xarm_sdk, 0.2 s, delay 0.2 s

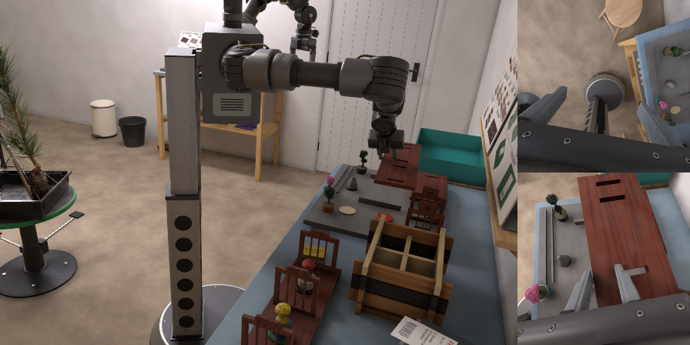R 588 -121 212, 37 47 -80, 88 -46 14, 35. L 360 360 424, 0 0 -100, 50 -87 0, 110. Base. Camera -13 -1438 732, 11 91 -40, 99 -10 4
right.set_servo_cartesian([588.1, -120.6, 211.9, 170.2, -35.6, 68.0])
right.set_gripper_position(272)
left.set_servo_cartesian([360.2, 359.6, 424.2, 179.9, 0.1, 29.9])
left.set_gripper_position(850)
base.move(0.0, 0.0, 0.0)

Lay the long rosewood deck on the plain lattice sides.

right.set_servo_cartesian([599.0, -144.4, 212.1, 169.5, -35.6, 75.8])
right.set_gripper_position(0)
left.set_servo_cartesian([359.5, 359.9, 424.3, 179.9, 0.0, 29.9])
